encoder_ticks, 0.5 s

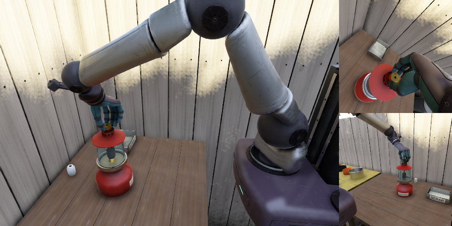R joints -21 39 -30 82 -20 66 101, 581 -100 1095, 0 0 -100, -10 -100 0, 21, tips 16 30 123, 22 66 125, 3 67 125, -13 62 121, -28 63 109. Torso joints 770. Base. Camera 312 483 1457, 8 -88 -46, -100 -9 1
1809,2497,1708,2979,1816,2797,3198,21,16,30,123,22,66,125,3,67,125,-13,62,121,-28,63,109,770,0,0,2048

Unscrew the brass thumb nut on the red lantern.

1975,2313,1870,3223,1724,2316,2642,6,17,56,113,21,51,120,4,57,122,-13,62,121,-28,64,109,769,0,0,2048
